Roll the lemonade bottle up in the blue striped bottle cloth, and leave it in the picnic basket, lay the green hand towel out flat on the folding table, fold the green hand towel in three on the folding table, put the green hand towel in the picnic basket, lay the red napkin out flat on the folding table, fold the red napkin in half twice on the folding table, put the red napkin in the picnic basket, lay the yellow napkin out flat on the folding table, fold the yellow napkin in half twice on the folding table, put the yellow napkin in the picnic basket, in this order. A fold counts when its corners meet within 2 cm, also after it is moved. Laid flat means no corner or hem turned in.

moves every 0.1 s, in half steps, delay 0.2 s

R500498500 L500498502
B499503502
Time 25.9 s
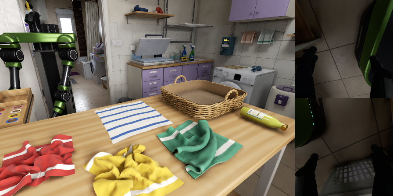C521 R226752519500600500519500402126t500425646i512574647m488574647e222627553 L290744532500600500481500598126t500575645i512426647m488426647e313625569

B497510506
B494521513
B491532520
B488542526
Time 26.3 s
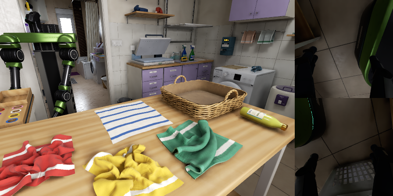C521 R230752519501600500520500402126t500425646i512574647m488574647e224627554 L293743533501600500480500598126t500575645i512426647m488426647e315625571

B485550531
B483556535
R500498502 L500498500 B481561538
B480564540
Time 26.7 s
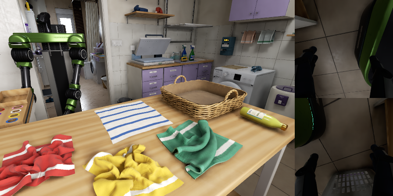C521 R255752526500600500528500404126t500425646i512574647m488574647e244627559 L316744545500600501472500596126t500575645i512426647m488426647e333625582

B479566541
B479565541
B480563540
B482559537
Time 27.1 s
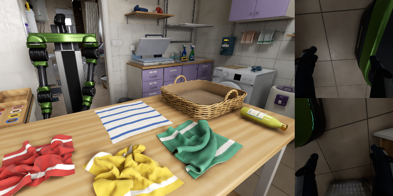C521 R290752539500600500539500408126t500425646i512574647m488574647e275627570 L349743565500600500461500592126t500575645i512426647m488426647e361625604

B484553533
B486546529
B489538524
B492528518
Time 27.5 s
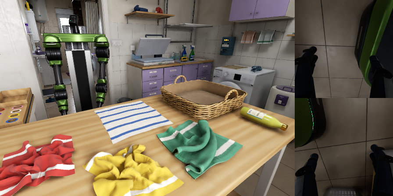C521 R320752554500600500549500413126t500425646i512574647m488574647e302627584 L376743586500600500451500587126t500575645i512426647m488426647e384625627

B495518511
hold
hold
hold
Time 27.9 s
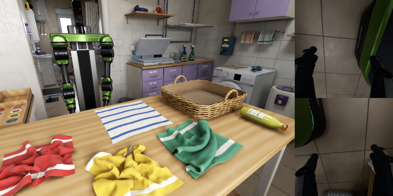C521 R332752562500600500553500415126t500425646i512574647m488574647e316627592 L387743596500600500447500585126t500575645i512426647m488426647e395625640

R500496500 L500496500 B500501500
R500488502e500490500 L500490502e500490500
R500478502e502478498 L501478504e500478498
R500466502e503464495 L500466502e501464496
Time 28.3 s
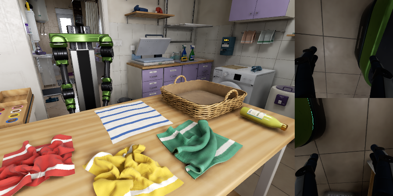C521 R332752562500600500553500415126t500425646i512574647m488574647e316627592 L387743596500600500447500585126t500575645i512426647m488426647e395625640

R498454500e500454500 L500454500e500454500
R500440500e494452511 L500442500e500452510
R500432502e489452520 L500432502e501452518
R500432502e491450518 L500432502e501450516
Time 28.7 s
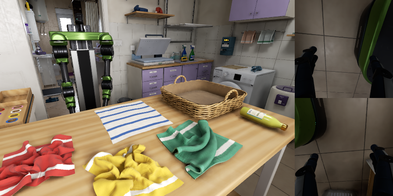C521 R332746562500600500553500415126t500425646i512574647m488574647e316623593 L387738596500600500447500585126t500575645i512426647m488426647e396621640

R500436502e495448509 L500436502e500448510
R500442500e502444498 L500444502e500444498
R498444502e502444498 L500444500e500442498
R498442502e502444498 L500442500e500442498
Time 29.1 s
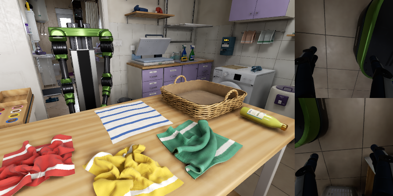C521 R332736562500600500553500415126t500425646i512574647m488574647e315616596 L387728596500600500447500585126t500575645i512426647m488426647e396613643

R498440502e500442500 L500440500e500442500
R500442502e501440496 L500442502e499440496
R500442500e502442498 L500442502e500442498
R500444500e503442495 L500444500e499442496
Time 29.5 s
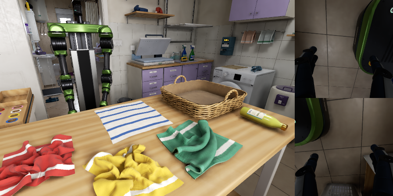C521 R332727562500600500553500415126t500425646i512574647m488574647e314607596 L387719596500600500447500585126t500575645i512426647m488426647e396604643

R500442500e500444500 L500442500e500444500
R500444502e502444498 L498444500e500444498
R500442502e500444500 L498442502e500444500
R500442502e502442498 L498444502e500442498
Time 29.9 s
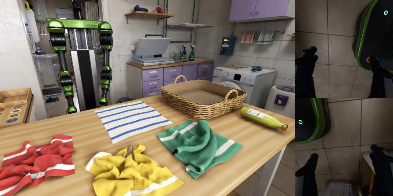C521 R332718562500600500553500415126t500425646i512574647m488574647e315598596 L387710596500600500447500585126t500575645i512426647m488426647e396595643

R500442500e503442495 L500444502e501442496
R500442500e502442498 L500442502e502442498
R500442500e501442496 L500442500e502442498
R498442502e502442498 L500442500e500442498
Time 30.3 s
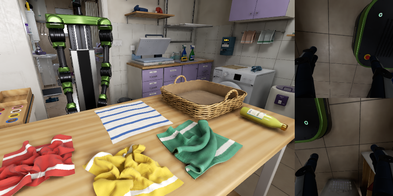C521 R332709562500600500553500415126t500425646i512574647m488574647e315589596 L387701596500600500447500585126t500575645i512426647m488426647e395586643

R498442502e502442498 L500444502e501442496
R498444502e503440493 L500444502e501440494
R500452502e511436480 L500450502e501434482
R500462502e515438471 L500460500e500438474
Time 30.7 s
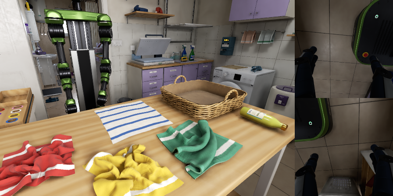C521 R332700562500600500553500415126t500425646i512574647m488574647e314580596 L387692596500600500447500585126t500575645i512426647m488426647e395577643

R500474502e514456477 L500474502e500456478
hold
hold
hold
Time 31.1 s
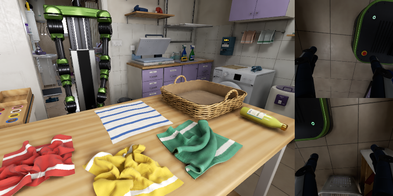C521 R332695562500600500553500415126t500425646i512574647m488574647e316571593 L387686596500600500447500585126t500575645i512426647m488426647e396568640

R500496500
hold
hold
R505486495498486500500 L509488503498510498500
R509472490496472501500 L519478503495518495500
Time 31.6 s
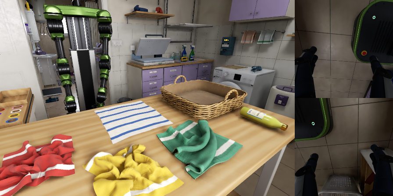C521 R332694562500600500553500415126t500425646i512574647m488574647e316570593 L387686596500600500447500585126t500575645i512426647m488426647e396567640

R514460486494460501500 L527468506494526491500
R514456486494456501500 L532462507494528491500
R513452484494456501500 L534460507494528491500
R515452483494456501500 L535458504494528489500
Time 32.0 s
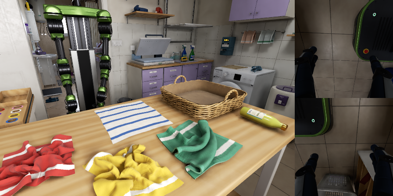C521 R333691560500600499562499422126t500425646i512574647m488574647e315571597 L389684596502600499454502589126t500575645i512426647m488426647e396569646

R515450483494456501500 L537456504494530489500
R516448485494454503500 L539454502494530489500
R514446486492454503500 L539452504494530489500
R516446485492454501500 L541450501494530489500
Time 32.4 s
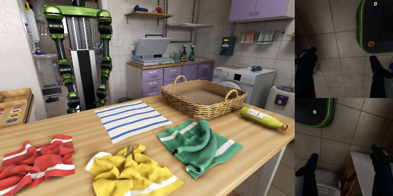C521 R336684557500600496579497439126t500425646i512574647m488574647e312573604 L395677597507600495468507595126t500575645i512426647m488426647e396572655

R514444486494456501500 L543448501494530489500
R516442485494456501500 L545446501494528491500
R514442488494456501500 L545444501494528491500
R516440487494456501500 L546442498494528491500
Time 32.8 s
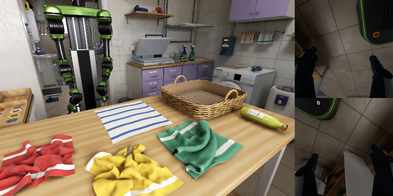C521 R338676555501600492592496461126t500425646i512574647m488574647e309574610 L401670597511599490485512598126t500575645i512426647m488426647e396574662

R514440488494456501500 L547442500494530489500
R516438487494454501500 L548440498494530489500
R514436488494454501500 L549440500494530489500
R516434487494454501500 L550438498494530489500
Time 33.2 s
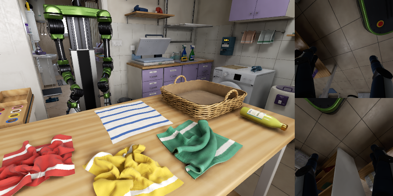C521 R341666552502599490599496484126t500425646i512574647m488574647e305575615 L409661596513598485501515599126t500575645i512426647m488426647e396575669

R514434489494456501500 L550436498494530489500
R514432489492456501500 L552434497494530489500
R513432490492456501500 L552434497494528489500
R514432489492454501500 L554432497494528489500
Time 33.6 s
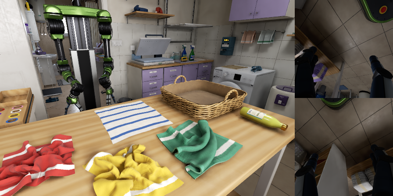C521 R343656550505599488599496509126t500425646i512574647m488574647e302575619 L417651596516597479519518597126t500575645i512426647m488426647e396575674

R514430489494454501500 L554432497494528489500
R514430489494456503500 L556432497494528489500
R514428489494456503500 L556428497496524488500
R515426491493456505500 L558426494496522488500
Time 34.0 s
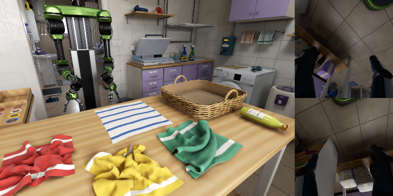C521 R346646548507599486594498534126t500425646i512574647m488574647e298575623 L425641595517595473535520592126t500575645i512426647m488426647e395575678

R515424491493456507500 L560424494498518486500
R515422491491456508500 L560422494498518486500
R515420493493456507500 L561418492498518486500
R515418493493456507500 L563416492498518486500
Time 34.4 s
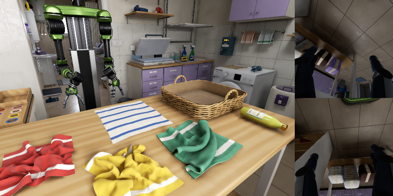C521 R348634547509598484583501555126t500425646i512574647m488574647e296575625 L434629594519593469547519586126t500575645i512426647m488426647e395575680

R515416493493456507500 L567412491498516486500
R515414493493456507500 L569410489498516486500
R515410493491456508500 L571408486498516486500
R517408495491456508500 L573406486498518486500
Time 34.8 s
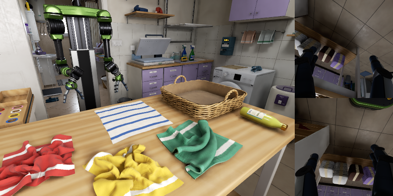C521 R351622545509598483567507574126t500425646i512574647m488574647e294574626 L444617592522591466557516581126t500575645i512426647m488426647e395575678

R517408495493456505500 L575402488498518486500
R517406495493456505500 L577400487498518486500
R515404495493456507500 L577396485498516486500
R515402495493456507500 L576396483498516488500
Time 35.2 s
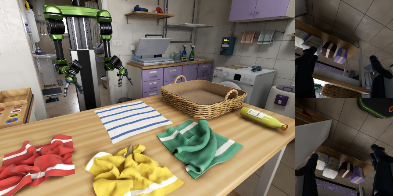C521 R353608544509598481547513587126t500425646i512574647m488574647e294574626 L456602590525589462565513574126t500575645i512426647m488426647e397575673

R516400497493454507500 L578392483496516488500
R516400497493454507500 L580390483496518487500
R516398497493456507500 L582388482498518486500
R518396497491456508500 L584388482498518486500
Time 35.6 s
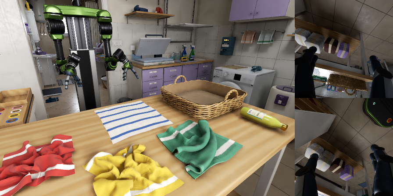C521 R356592543510597480524517595126t500425646i512574647m488574647e296575624 L468586587526587459573510568126t500575645i512426647m488426647e402574665

R516394497493456507500 L586386482498518486500
R516392497493456505500 L586384482498516486500
R516392499493456505500 L588382481498516486500
R514396500493458505500 L582386482498516488500
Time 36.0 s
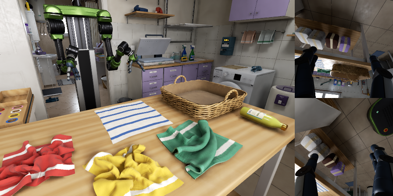C521 R359576543511597479500522598126t500425646i512574647m488574647e301575620 L482568584528585455580505560126t500575645i512426647m488426647e412571655

R510424500495468505500 L561414486496512490500
R504456501
R500482502
L500492502
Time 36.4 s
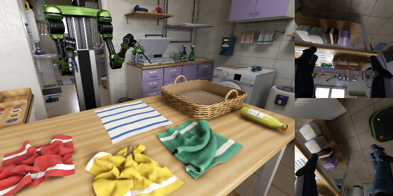C521 R362560542513597478477525594126t500425646i512574647m488574647e309574612 L495551580529583452585501553126t500575645i512426647m488426647e423565645

hold
L498498502500500500500
hold
hold
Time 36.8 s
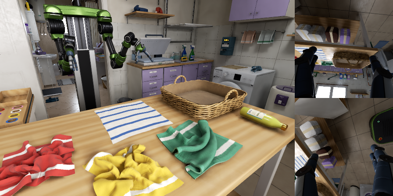C521 R362558542513597478474525593126t500425646i512574647m488574647e310574611 L497548580530582450586500552126t500575645i512426647m488426647e425564644

L498498500 B501500500
B504500500
B510500500
B516500500
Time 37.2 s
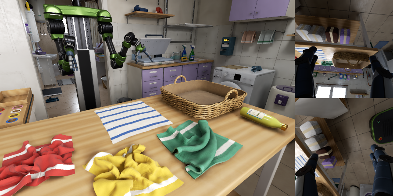C521 R362558542513597478474525593126t500425646i512574647m488574647e310574611 L497548580529582451586500552126t500575645i512426647m488426647e425564644

B522500500
B526500500
B531501500
B536501499
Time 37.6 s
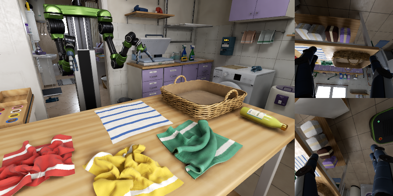C521 R365558537513597478474525593126t500425646i512574647m488574647e314574605 L500548575530582451586500552126t500575645i512426647m488426647e428564639

B540501499
B544500499
B548500499
B552500499
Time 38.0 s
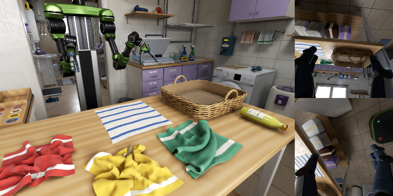C521 R373558525513597478474525593126t500425646i512574647m488574647e322574593 L508548562529582450586500552126t500575645i512426647m488426647e436564626

B555501500
B557501500
B559501499
B561501499
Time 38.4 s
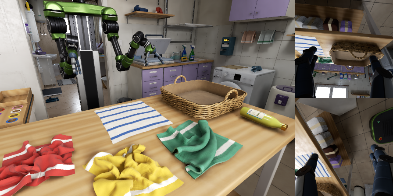C521 R384558506513597478474525593126t500425646i512574647m488574647e333574575 L519548544529582451586500551126t500575645i512426647m488426647e447564608

B563501499
B564501499
B564500499
B564500499
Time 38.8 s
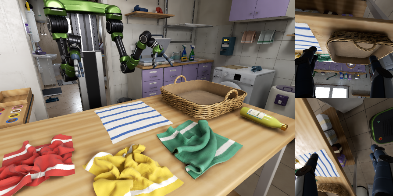C521 R398558485513597478474525593126t500425646i512574647m488574647e347574553 L533548522529582450586500551126t500575645i512426647m488426647e461564586

B563501499
B563501499
B561501499
B559501499
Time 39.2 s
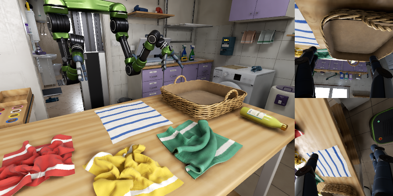C521 R412558461513597478475525593126t500425646i512574647m488574647e361574530 L547548498529582450586500551126t500575645i512426647m488426647e475564563

B557501499
B555500499
B551500499
B547501499
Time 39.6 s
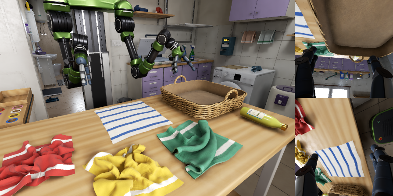C521 R425558440513597478475525594126t500425646i512574647m488574647e374574509 L560549476529582450586500551126t500575645i512426647m488426647e489564541

B543501499
B540501500
B535500500
B530500500
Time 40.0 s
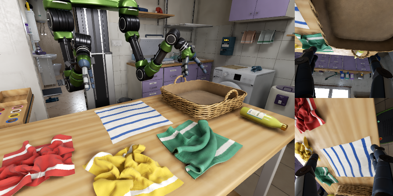C521 R435558422513597478475525594126t500425646i512574647m488574647e385574492 L571548458529582450586500550126t500575645i512426647m488426647e500564524

B525500499
B521501499
B515500500
B509500500
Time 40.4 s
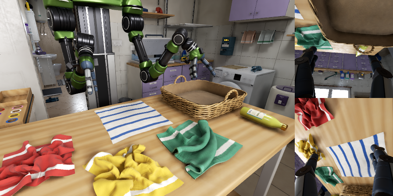C521 R442558411513597478475525594126t500425646i512574647m488574647e391574481 L578549447529582450586500550126t500575645i512426647m488426647e506564513

hold
hold
hold
hold
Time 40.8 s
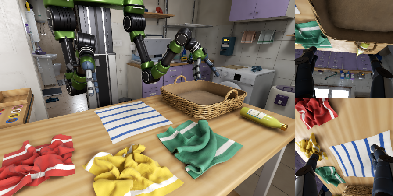C521 R445558407513597478475525594126t500425646i512574647m488574647e394574477 L580549443529582450586500550126t500575645i512426647m488426647e509564509

hold
hold
hold
hold
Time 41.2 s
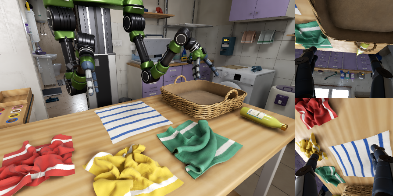C521 R444558408513597478475525594126t500425646i512574647m488574647e394574477 L580548443529582450586500550126t500575645i512426647m488426647e509564509

hold
B500501500
B501505500
B502508500
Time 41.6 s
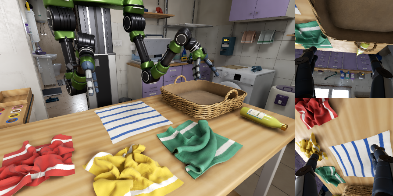C521 R444558408513597478475525594126t500425646i512574647m488574647e394574477 L580548443529582450586500550126t500575645i512426647m488426647e509564509

hold
B500503500
hold
B500502500
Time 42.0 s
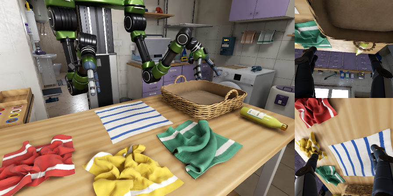C521 R447558408513597478475525594126t500425646i512574647m488574647e396574478 L582549444529582450586500550126t500575645i512426647m488426647e511564509

B501503500
B501505500
B501506500
B501507500
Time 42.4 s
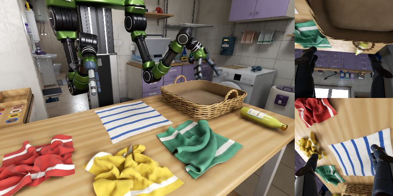C521 R447558409513597478475525594126t500425646i512574647m488574647e397574478 L582548444529582450586500550126t500575645i512426647m488426647e512564510

B502507500
B502508500
B502508500
B501509500
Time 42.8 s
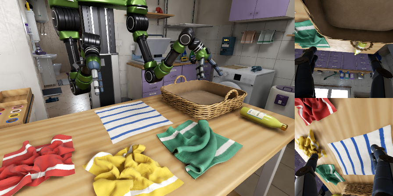C521 R450558410513597478475525594126t500425646i512574647m488574647e399574479 L585548445529582450586500550126t500575645i512426647m488426647e514564511

B502510500
B502511500
B502510500
B502510500
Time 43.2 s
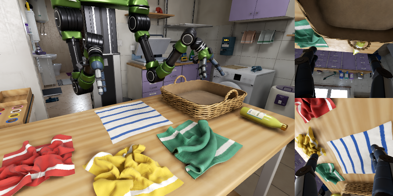C521 R454558411513597478475525594126t500425646i512574647m488574647e403574480 L589548447529582450586500550126t500575645i512426647m488426647e518564512

B502511499
B502511499
B502511500
B502510501
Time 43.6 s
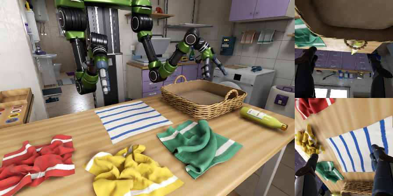C521 R458558413513597478475525594126t500425646i512574647m488574647e407574482 L593548448529582450586500550126t500575645i512426647m488426647e522564514

B502510500
B502510500
B502510500
B502509500
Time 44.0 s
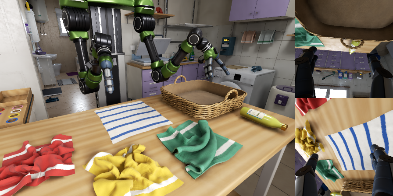C521 R462558414513597478475525594126t500425646i512574647m488574647e411574483 L597548450529582450586500550126t500575645i512426647m488426647e526564515

B502508499
B501507500
B501506500
B501505500
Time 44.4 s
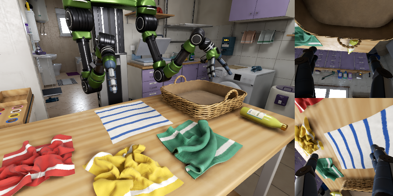C521 R466558415513597478476525594126t500425646i512574647m488574647e415574485 L601548451529582450586500550126t500575645i512426647m488426647e530564516

B501505500
B501504500
hold
B500501500
